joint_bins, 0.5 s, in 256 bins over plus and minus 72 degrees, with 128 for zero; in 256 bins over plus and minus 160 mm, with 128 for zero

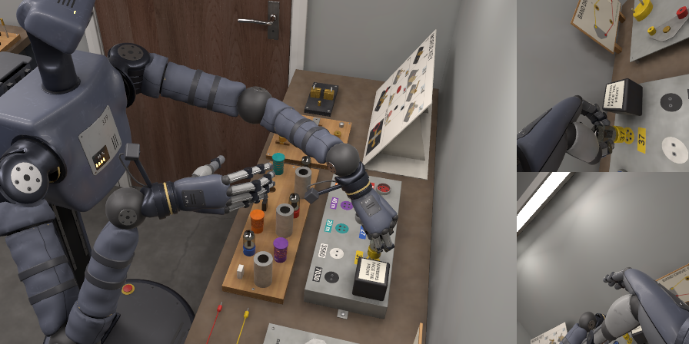R joints 38 30 -10 136 -138 61 -90, 498 -91 385, 33 93 -14, 92 -28 29, 96, tips 15 -12 123, 21 106 124, 4 106 125, -13 107 122, -28 104 102. L joints 74 15 -66 55 55 -57 -12, 755 91 73, 21 22 -95, -73 69 0, 22, tips 15 -27 124, 24 -64 126, 6 -65 125, -10 -42 56, -22 -42 51. Torso joints 709. Base. Camera 790 -815 1072, -25 70 -67, 94 34 0

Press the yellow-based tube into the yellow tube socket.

128 128 128 128 128 128 128 255 128 128 128 128 128 128 128 128 128 128 128 128 128 128 128 128 128 128 127 129 129 126 18 128 122 126 128 131 127 128 131 127 128 127 128 128 128 128 128 128 128 128
